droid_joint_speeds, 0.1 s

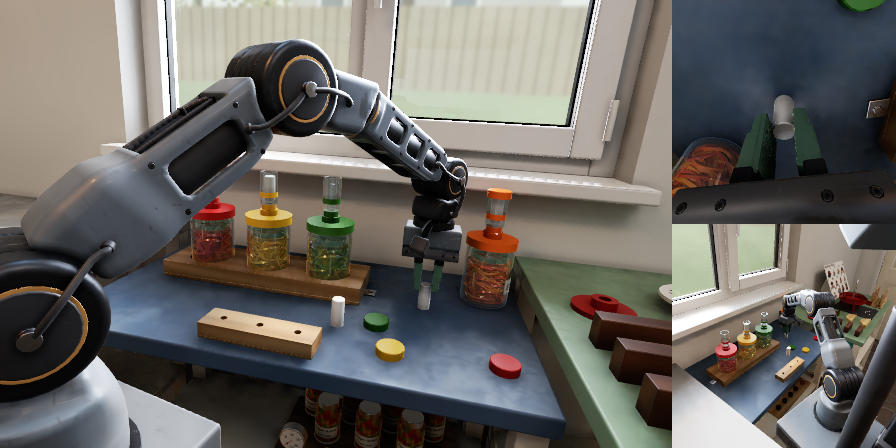R joints 25 47 70 0 64 -35, 575 -239 53, -1 0 -100, -18 98 0, 20. Torso joints 404. Base. Camera -116 -356 338, 88 38 -27, 41 -91 5

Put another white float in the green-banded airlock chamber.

[0.00, -0.15, -0.13, 0.00, 0.28, 0.00, 0.84, 0.000, 0.000, 0.000, 0.00]
